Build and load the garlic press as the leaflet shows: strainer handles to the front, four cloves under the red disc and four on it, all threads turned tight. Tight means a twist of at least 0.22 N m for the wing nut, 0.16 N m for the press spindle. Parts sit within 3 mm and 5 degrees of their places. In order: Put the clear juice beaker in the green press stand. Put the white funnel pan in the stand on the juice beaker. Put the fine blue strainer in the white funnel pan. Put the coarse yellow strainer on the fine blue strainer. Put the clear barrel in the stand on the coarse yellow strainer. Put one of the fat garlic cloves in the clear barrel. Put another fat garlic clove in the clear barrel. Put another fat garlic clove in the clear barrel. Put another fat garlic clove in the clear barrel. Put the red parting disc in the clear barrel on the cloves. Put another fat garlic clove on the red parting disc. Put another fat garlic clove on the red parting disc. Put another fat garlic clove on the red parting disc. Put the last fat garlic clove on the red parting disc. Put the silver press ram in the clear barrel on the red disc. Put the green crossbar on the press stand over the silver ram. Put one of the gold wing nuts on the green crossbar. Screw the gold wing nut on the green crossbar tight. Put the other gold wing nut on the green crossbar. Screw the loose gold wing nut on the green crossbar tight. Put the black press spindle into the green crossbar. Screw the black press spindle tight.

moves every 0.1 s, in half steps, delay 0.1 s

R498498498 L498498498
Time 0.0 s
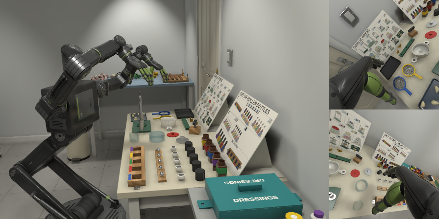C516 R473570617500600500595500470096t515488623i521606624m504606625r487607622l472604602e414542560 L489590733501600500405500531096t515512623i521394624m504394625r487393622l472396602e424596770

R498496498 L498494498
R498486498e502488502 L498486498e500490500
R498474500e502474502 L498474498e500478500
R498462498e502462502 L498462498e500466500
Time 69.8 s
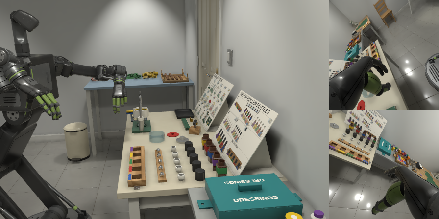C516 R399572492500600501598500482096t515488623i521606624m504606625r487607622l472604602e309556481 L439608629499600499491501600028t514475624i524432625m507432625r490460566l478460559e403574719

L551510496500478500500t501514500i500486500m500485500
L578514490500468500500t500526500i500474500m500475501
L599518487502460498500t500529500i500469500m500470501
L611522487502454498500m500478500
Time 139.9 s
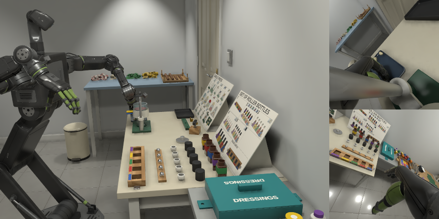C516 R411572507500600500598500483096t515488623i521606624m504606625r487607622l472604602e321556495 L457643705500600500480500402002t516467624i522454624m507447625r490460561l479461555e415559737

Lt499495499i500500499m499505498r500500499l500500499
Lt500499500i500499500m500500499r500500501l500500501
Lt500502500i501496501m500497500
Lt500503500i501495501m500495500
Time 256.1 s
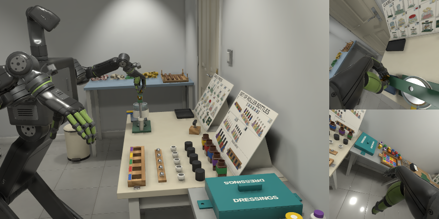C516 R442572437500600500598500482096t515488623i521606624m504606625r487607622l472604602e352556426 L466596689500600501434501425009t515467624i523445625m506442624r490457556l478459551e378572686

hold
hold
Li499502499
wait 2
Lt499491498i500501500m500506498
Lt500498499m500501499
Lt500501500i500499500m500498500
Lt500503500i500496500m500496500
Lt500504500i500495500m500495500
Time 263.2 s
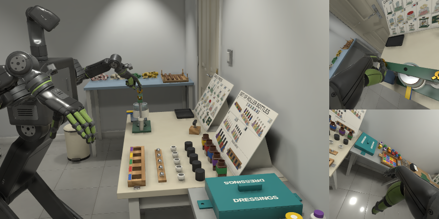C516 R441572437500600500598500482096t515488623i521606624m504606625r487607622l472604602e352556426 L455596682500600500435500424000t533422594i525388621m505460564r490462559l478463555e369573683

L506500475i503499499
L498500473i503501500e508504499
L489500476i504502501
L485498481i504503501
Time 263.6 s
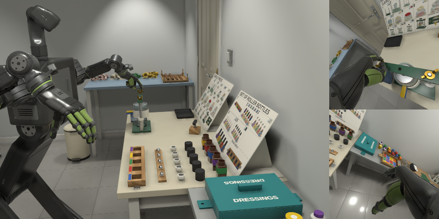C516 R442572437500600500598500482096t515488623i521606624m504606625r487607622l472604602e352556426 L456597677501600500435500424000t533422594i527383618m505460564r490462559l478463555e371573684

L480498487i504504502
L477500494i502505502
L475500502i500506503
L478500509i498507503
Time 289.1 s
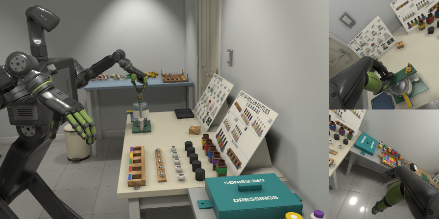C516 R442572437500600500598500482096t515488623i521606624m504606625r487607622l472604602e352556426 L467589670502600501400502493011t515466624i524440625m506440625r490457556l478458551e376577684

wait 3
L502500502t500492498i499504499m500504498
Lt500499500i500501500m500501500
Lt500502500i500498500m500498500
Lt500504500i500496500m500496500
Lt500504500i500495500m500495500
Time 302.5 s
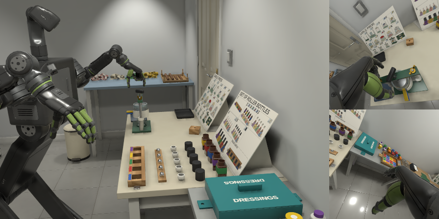C516 R442572437500600500598500482096t515488623i521606624m504606625r487607622l472604602e352556426 L463583671500600500407500463048t516496625i515409625m506457574r490460566l478461560e379574685

Lt500489500i500512500
L500500500500498500500t500490500i500511500
Lt500491500i500511500
L500498500i500505500
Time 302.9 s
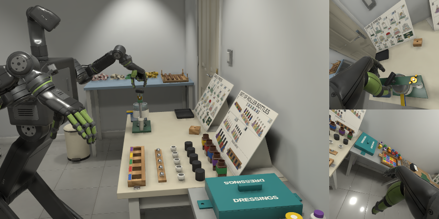C516 R442572437500600500598500482096t515488623i521606624m504606625r487607622l472604602e352556426 L466584670500600500413501451027t515482625i515424626m506457574r490460566l478461560e382571687

Lt500497500i500505500
Lt500498499i500504499
L502508500500504500500t500499500i500502500
L504518501500510500500
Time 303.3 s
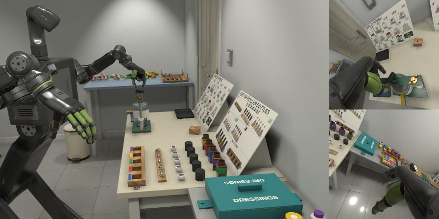C516 R442572437500600500598500482096t515488623i521606624m504606625r487607622l472604602e352556426 L466584670500600500413501451017t515476625i516431625m506457574r490460566l478461560e382571687

L502524500500510500500e489514494
L500524500
L500520500
L500516500500502500500
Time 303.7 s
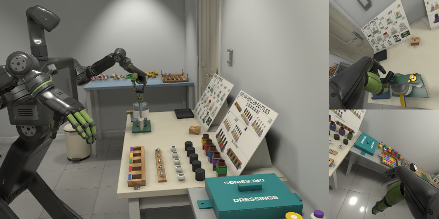C516 R442572437500600500598500482096t515488623i521606624m504606625r487607622l472604602e352556426 L467588671500600500410501456017t515475625i516431626m506457574r490460566l478461560e380573686

L502508500500528500500
L502502500500568500500e479520491
L500498500498590498500
L500498502498594498500e501510496
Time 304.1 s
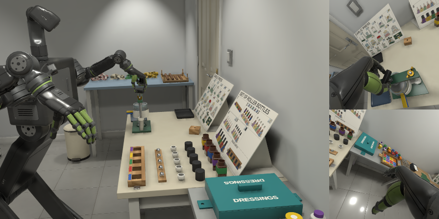C516 R442572437500600500598500482096t515488623i521606624m504606625r487607622l472604602e352556426 L467591670499600501402500479017t515475625i516431626m506457574r490460566l478461560e377575685

L502498502500578498500
L502498500500552498500
L502498498500536498500t498499499i499502499
L502498500500532500500
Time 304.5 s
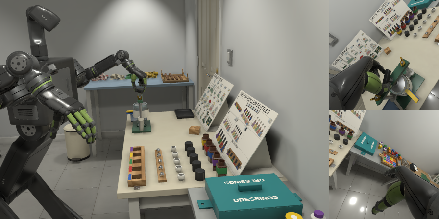C516 R442572437500600500598500482096t515488623i521606624m504606625r487607622l472604602e352556426 L467591671500600500406500535018t517476625i515430626m506457574r490460566l478461560e378575685

L502500500500532500500t497498499e517496505
L502500500500532500500
L502498500500532500500i501502500
L502498500500532500500t498493499i502507499m500500499r500500499l501500499
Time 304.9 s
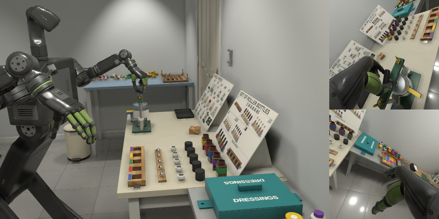C516 R442572437500600500598500482096t515488623i521606624m504606625r487607622l472604602e352556426 L467591670500600500418500557018t517476624i514430625m506457574r490460566l478461560e381574686

L502498500500526500500t498488497i502512497m500500497r500500497l501500497
L500498500500518500500t497487497i502513497
L500498500500514500500i502511497m500500497r500500497l501500497
L500498498500512500500t496490498m500500497r500500497l501500497
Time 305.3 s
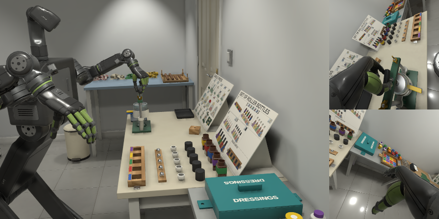C516 R442572437500600500598500482096t515488623i521606624m504606625r487607622l472604602e352556426 L467591671500600500430500571016t520475624i514431625m506456572r490460563l479461557e384572687

L500498498500512500500i502510498m500500497
L500498498500512500500m500500497r500500497l500500498
L500498498500512500500t496491498i502509498m500500497r500500497l500500498e512504500
L500498498500512500500m500500497l500500498
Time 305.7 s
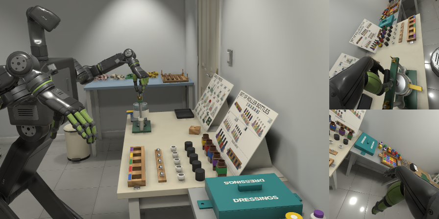C516 R442572437500600500598500482096t515488623i521606624m504606625r487607622l472604602e352556426 L467591671501600500436500577016t521475624i514431625m506456568r491460560l479461554e385571687

L500498498500500500500t495492498i502509498m500500497r500499498l500499498
hold
L500498498500498500500m500499498
Lr499499499l500499499
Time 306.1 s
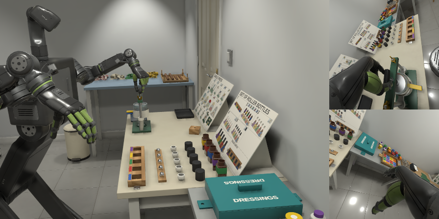C516 R442572437500600500598500482096t515488623i521606624m504606625r487607622l472604602e352556426 L467591671501600500437500577017t521475624i514431625m506456564r491460557l479460552e386572687

hold
L500498500500500500500
L500498500500474500500t495494499i501506499m500500501r500500501l500500501
L500496498500442500500t495498500i501502500m500501506r500502503l501502503
L500478498500450500500t495502500i500497500m500501509r500501506l500501504
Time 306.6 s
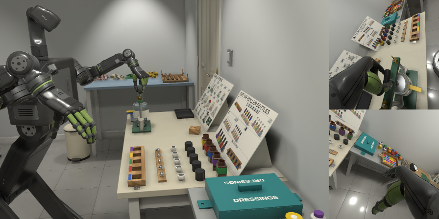C516 R442572437500600500598500482096t515488623i521606624m504606625r487607622l472604602e352556426 L467591671500600500426500567016t519475624i515433625m506456564r490459557l478459552e384573687

L500454498500478500500t497505500i500494501m500501506l500501507
L486434496500490500500t498519500i500483501r500500504e510492503
L467422493500484502500t500520500i500481500m500500502e504500501
L435432486500468502500t500515500m500500503r500500502e481516493
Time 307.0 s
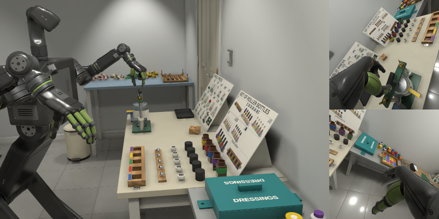C516 R442572437500600500598500482096t515488623i521606624m504606625r487607622l472604602e352556426 L465580670501600500414501551032t515485625i515421626m506457571r490460563l478461559e382572686

L408450482500454502500r500500502e454528485
L396466480500450502500e434520480
L402472481500452502500e416496479
L421478486500462502500e420480482
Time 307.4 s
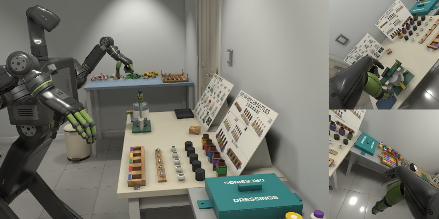C516 R442572437500600500598500482096t515488623i521606624m504606625r487607622l472604602e352556426 L445570667501600500402501519047t515496624i515411625m506457574r490460565l478461559e374577683

L445484490500472502500e438480484
L473492494500486502500e467484489
hold
L504500501498500502500
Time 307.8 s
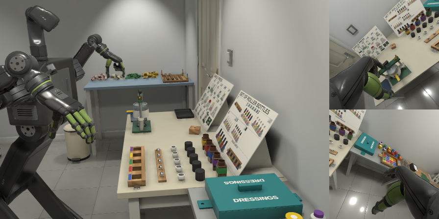C516 R441572437500600500598500482096t515488623i521606624m504606625r487607622l472604602e352556426 L435568664501600501400501502047t515496624i515411625m506457574r490460565l478461559e360573680

hold
hold
hold
hold
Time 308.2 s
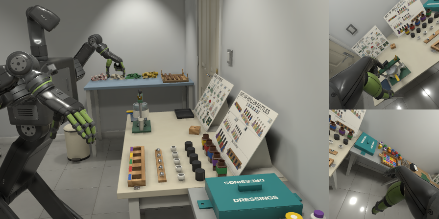C516 R442572437500600500598500482096t515488623i521606624m504606625r487607622l472604602e352556426 L435568665500600500400500502047t515496624i515411625m506457574r490460565l478461559e360573680

L502500500
hold
hold
hold
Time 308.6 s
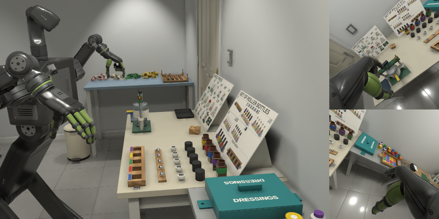C516 R442572437500600500598500482096t515488623i521606624m504606625r487607622l472604602e352556426 L435568665500600500400500502047t515496624i515411625m506457574r490460565l478461559e360573680

hold
hold
hold
hold
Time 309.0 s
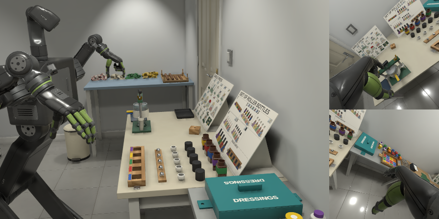C516 R441572437500600500598500482096t515488623i521606624m504606625r487607622l472604602e352556426 L435568665500600500400500502047t515496624i515411625m506457574r490460565l478461559e360573680

done
